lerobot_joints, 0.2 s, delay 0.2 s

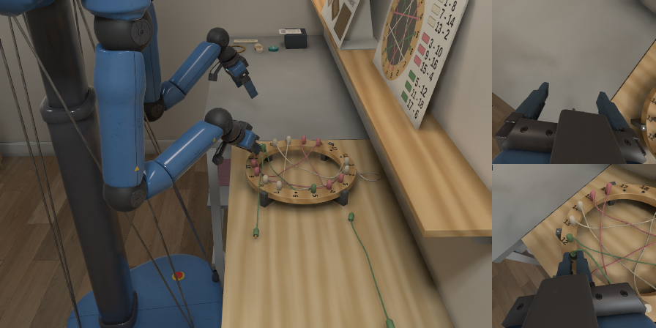R joints -43 -16 122 3 -61 -5, 370 69 848, 48 52 -71, 73 -68 0, 13. L joints 34 -10 134 4 -97 -11, 388 403 904, 42 20 -89, 37 -93 -3, 94. Torso joints 651. Base. Camera 215 -1175 1578, 9 84 -53, 99 -12 -2
{"right_j1.pos": -42.9, "right_j2.pos": -16.4, "right_j3.pos": 121.9, "right_j4.pos": 3.2, "right_j5.pos": -60.5, "right_j6.pos": -4.8, "right_grip.pos": 14, "left_j1.pos": 34.0, "left_j2.pos": -9.7, "left_j3.pos": 134.3, "left_j4.pos": 4.3, "left_j5.pos": -97.1, "left_j6.pos": -11.3, "left_grip.pos": 100, "t1.pos": 651.5, "forward.pos": 0.0, "left.pos": 0.0, "turn_left.pos": 0.0}

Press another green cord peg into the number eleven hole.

{"right_j1.pos": -42.7, "right_j2.pos": -16.5, "right_j3.pos": 121.3, "right_j4.pos": 3.3, "right_j5.pos": -59.9, "right_j6.pos": -4.8, "right_grip.pos": 0, "left_j1.pos": 34.0, "left_j2.pos": -9.7, "left_j3.pos": 134.3, "left_j4.pos": 4.2, "left_j5.pos": -97.1, "left_j6.pos": -11.3, "left_grip.pos": 100, "t1.pos": 651.4, "forward.pos": -0.1, "left.pos": 0.0, "turn_left.pos": 0.0}
